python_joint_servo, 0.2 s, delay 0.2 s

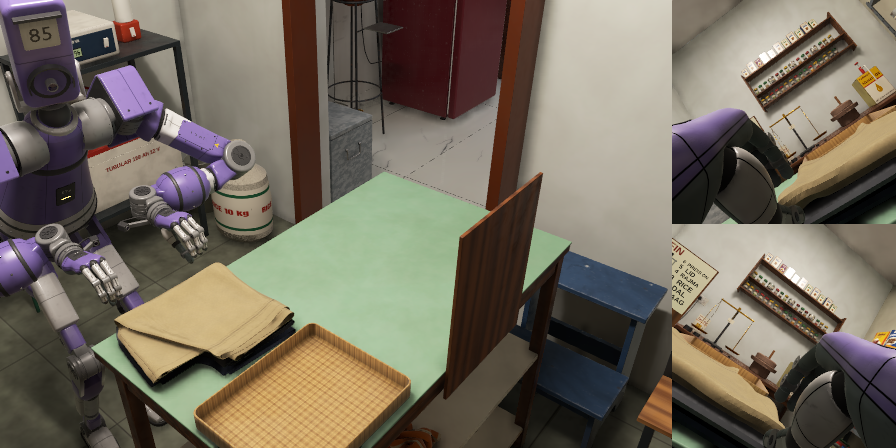R joints 48 47 -68 144 -51 -81 78, 436 -109 874, 75 0 -67, 67 -1 75, 27, tips 15 26 125, 21 69 125, 4 68 125, -12 68 121. L joints 75 48 -96 144 -46 -96 89, 437 101 876, 74 0 -67, -67 0 -74, 27, tips 15 -25 124, 21 -68 125, 4 -68 125, -12 -69 121. Torso joints 349. Base. Camera 1563 -568 1766, -58 61 -54, 73 69 -2
right.servo_j([0.842, 0.822, -1.186, 2.507, -0.890, -1.417, 1.355])
right.gripper.move(0.027)
right.move_thumb(0.015, 0.026, 0.125)
right.move_index(0.021, 0.069, 0.125)
right.move_middle(0.004, 0.068, 0.125)
right.move_ring(-0.012, 0.068, 0.121)
left.servo_j([1.317, 0.838, -1.669, 2.506, -0.800, -1.681, 1.545])
left.gripper.move(0.027)
left.move_thumb(0.015, -0.025, 0.124)
left.move_index(0.021, -0.068, 0.125)
left.move_middle(0.004, -0.068, 0.125)
left.move_ring(-0.012, -0.069, 0.121)
torso.move(0.349)
base.move(0.000, 0.000, 0.000)

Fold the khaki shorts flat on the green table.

right.servo_j([0.851, 0.817, -1.181, 2.507, -0.871, -1.421, 1.340])
right.gripper.move(0.024)
right.move_thumb(0.015, 0.030, 0.125)
right.move_index(0.021, 0.067, 0.125)
right.move_middle(0.004, 0.065, 0.125)
right.move_ring(-0.012, 0.065, 0.121)
left.servo_j([1.320, 0.840, -1.665, 2.508, -0.789, -1.680, 1.538])
left.gripper.move(0.024)
left.move_thumb(0.015, -0.029, 0.124)
left.move_index(0.021, -0.065, 0.125)
left.move_middle(0.004, -0.065, 0.125)
left.move_ring(-0.012, -0.065, 0.121)
